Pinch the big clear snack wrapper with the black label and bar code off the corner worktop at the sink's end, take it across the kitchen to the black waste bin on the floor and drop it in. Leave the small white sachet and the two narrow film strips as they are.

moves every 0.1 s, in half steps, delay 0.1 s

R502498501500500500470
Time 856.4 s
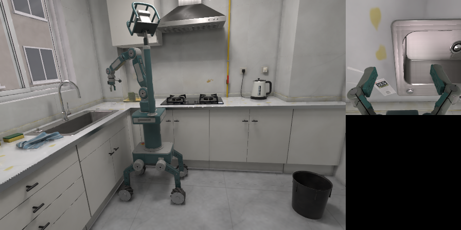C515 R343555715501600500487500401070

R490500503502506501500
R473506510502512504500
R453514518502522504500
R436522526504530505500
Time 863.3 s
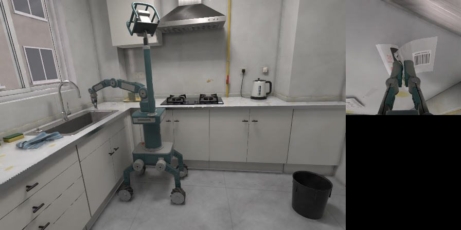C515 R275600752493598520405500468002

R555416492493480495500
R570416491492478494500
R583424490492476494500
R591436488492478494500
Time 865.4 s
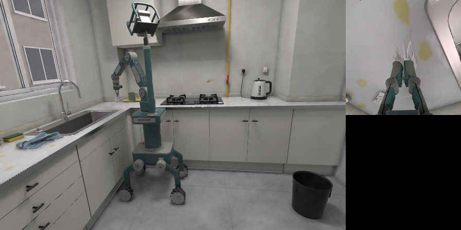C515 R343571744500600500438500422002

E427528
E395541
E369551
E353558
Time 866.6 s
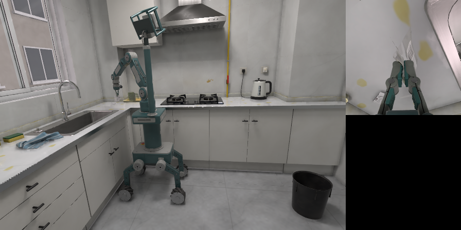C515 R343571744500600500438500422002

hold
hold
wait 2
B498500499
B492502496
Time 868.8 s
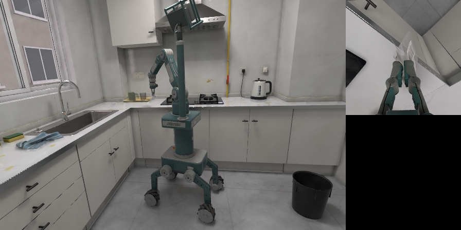C515 R447571726500600500418500443002

B462510481
B470508485
B478505490
B488503494
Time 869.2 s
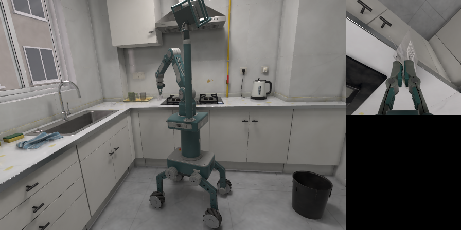C515 R465571719500600500415500447002

B495501497
B495498495
B488496490
B478494484
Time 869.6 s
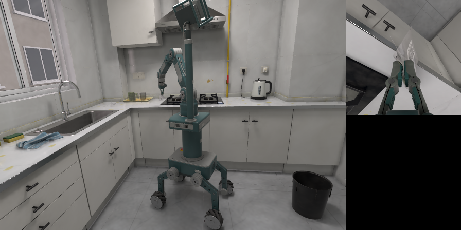C515 R469571719500600500414500448002

B470493478
B464491472
B457489466
B452488461
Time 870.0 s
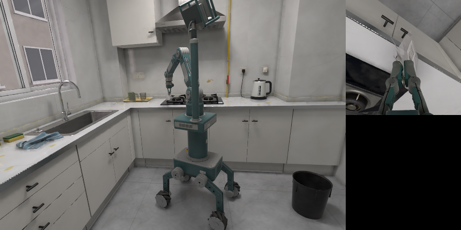C515 R495571720500600500410500456002

B446487457
B442487454
B437486450
B434485447
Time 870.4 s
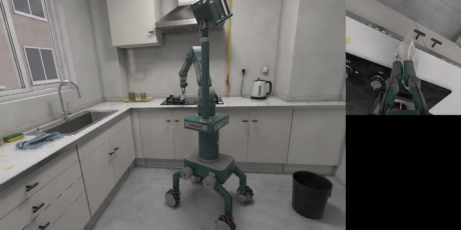C515 R530571718500600499406500467002

B432485446
B430485445
B431485445
B431484444
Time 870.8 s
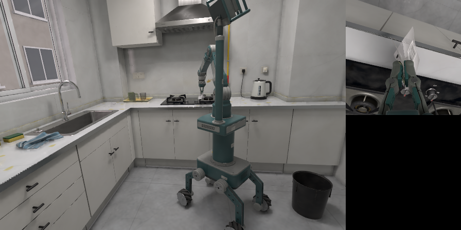C515 R576571709500600499401500483002

B432484445
B434485447
B437486450
B442487453
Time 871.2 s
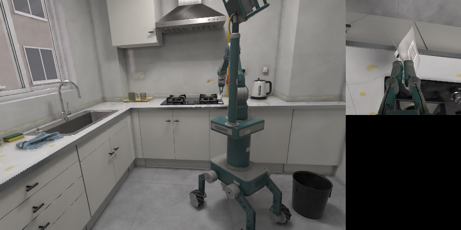C515 R625571690500600499400500501002

B445487456
B451488461
B457489466
B464491471
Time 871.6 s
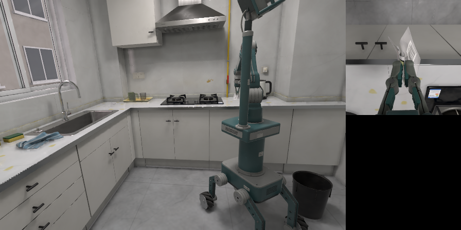C515 R655571672500600500401500513002

B471492476
B479494483
B486496489
B494499495
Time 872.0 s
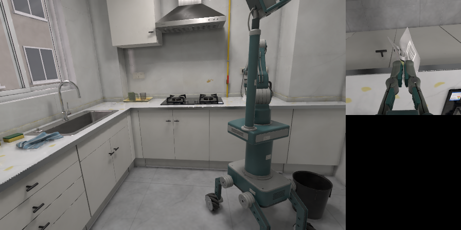C515 R667571663500600500402500518002

hold
hold
hold
hold
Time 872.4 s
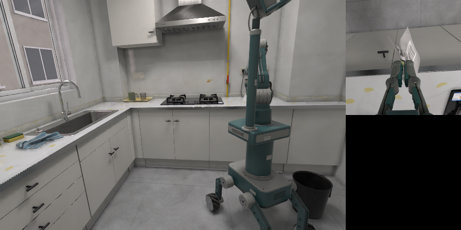C515 R668571663500600500402500519002

R523504492500506500500
R550514487500512500500
R578528480500518500500
R591536474500522500500
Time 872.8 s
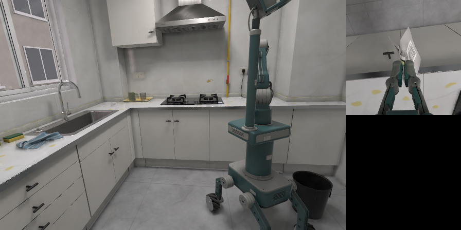C515 R678575661500600499404500526002

R598542466500524500500
R597544462500522500500
R593546461502522500500
R592548457502524498500
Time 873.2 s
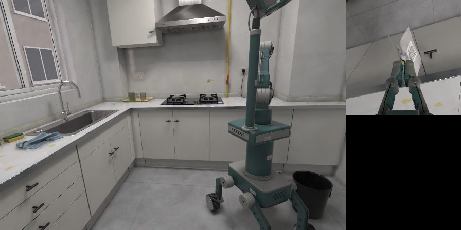C515 R698585653499600500410499543002

R587550454500522498500
R585552452500522498500
R582556449500522498500
R578556445500522500500
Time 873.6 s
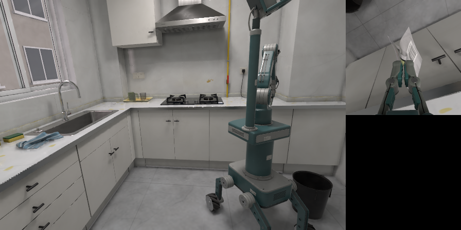C515 R715595645500600500417500555002

R575558444500520500500
R573560444500520498500
R567562441500520498500
R564564438500520498500
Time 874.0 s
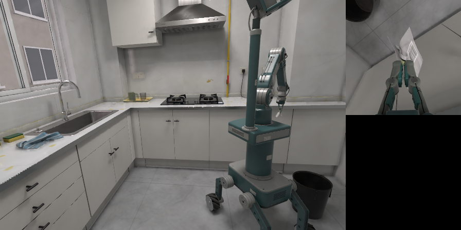C515 R733611631499600500428500569002

R562566438500520498500
R558566439502520500500
R555568435502520500500
R551570434500518498500
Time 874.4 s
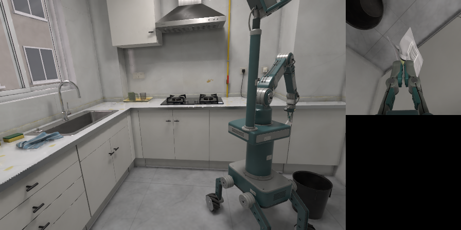C515 R746626618499600500439499579002

R549574434500518498500
R545576435500518498500
R541578436500518498500
R539580436500516500500
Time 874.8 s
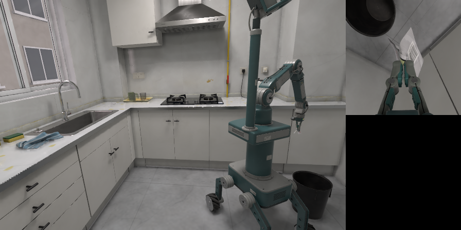C515 R756644604500600500450500587002

R535582437500516500500
R533584437500516498500
R530584440500514498500
R526588440500514498500
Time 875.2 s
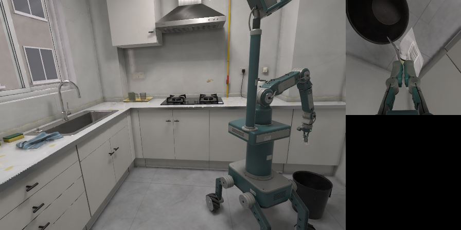C515 R763660592500600500459500591002

R522590443500514498500
R519592448500512498500
R517594450500512500500
R514596455500510500500
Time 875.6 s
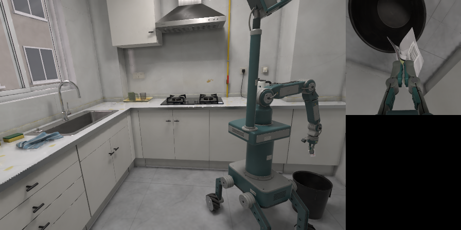C515 R768681580500600500468500595002

R511598459500510498500
R508602464500508498500
R507604468500508498500
R504604475
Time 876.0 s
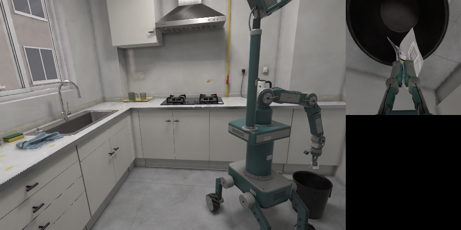C515 R771703572500600500475500597002

R501592484500504498500
R501578492
R499560496
R498540498
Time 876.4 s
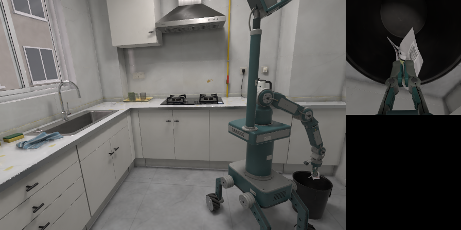C515 R771724568500600500478500597002

R500518500
hold
hold
hold
hold
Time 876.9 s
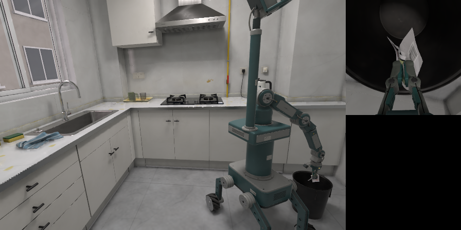C515 R771727568500600500477500597002

hold
R498498502
hold
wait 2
R500496500500500500540
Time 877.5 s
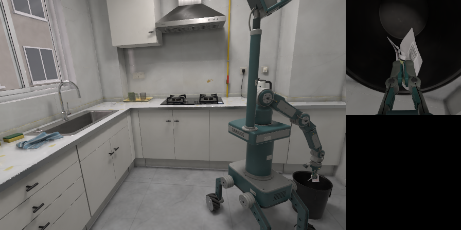C515 R771727568500600500477500597002

R500496500500500500540
R498496500500500500540
R498496500500500500540
R500496500502500500535
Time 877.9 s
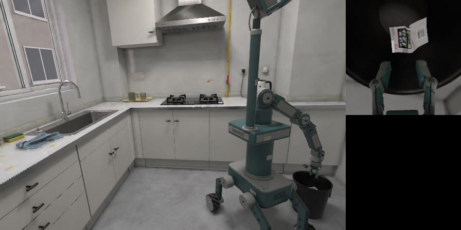C515 R771727568500600500477500597055

hold
hold
R498498500
hold
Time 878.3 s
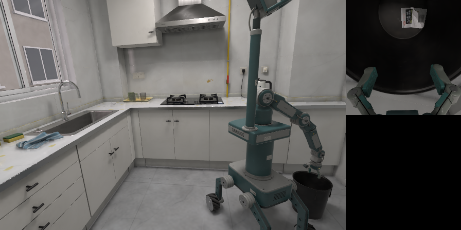C515 R771727568500600501477500597070

hold
hold
R498472502500498500500
R499444504500494500500
R499418514500490500500
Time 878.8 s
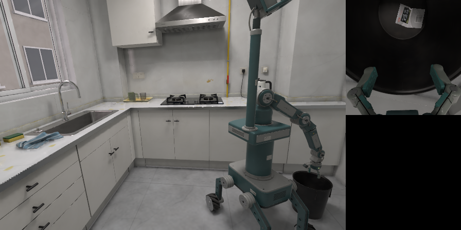C515 R771723569500600501476500597070

R492406524498488500500
R489400539498488500500
R485406551500488502500
R483416564500486502500
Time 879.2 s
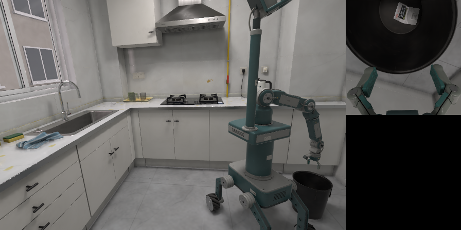C515 R769704575501600500468500595070

R481424573500488500500
R480440571500490500500
R483456562500490502500
R486470549500492502500
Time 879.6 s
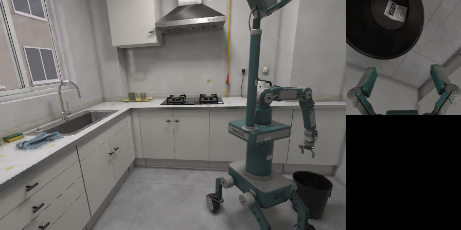C515 R766691588501600500461500592070

R490478536500496500500
R493488519500498500500
hold
hold
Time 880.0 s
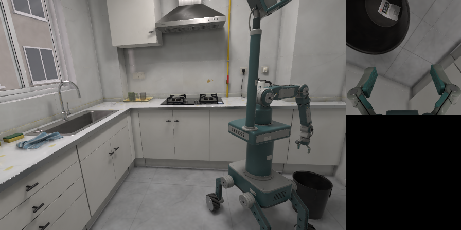C515 R764687596500600500457500590070

hold
hold
hold
hold
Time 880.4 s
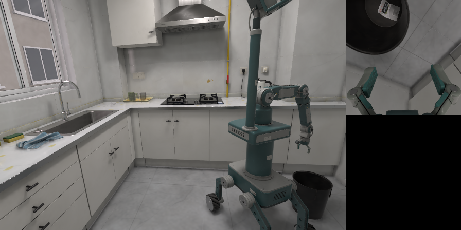C515 R764687596500600500457500590070

hold
hold
hold
hold
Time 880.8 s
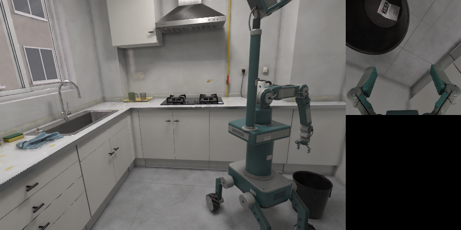C515 R764687596500600500457500590070

done
